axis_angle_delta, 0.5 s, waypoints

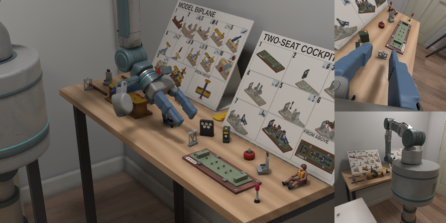R 394 -377 77, -7 -81 -58, -100 9 0, 44. Base. Camera -704 -1334 726, 68 62 -39, 66 -75 -4

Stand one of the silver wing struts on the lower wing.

position: -0.3 -3.1 -5.5
base: 0.0 0.0 0.0
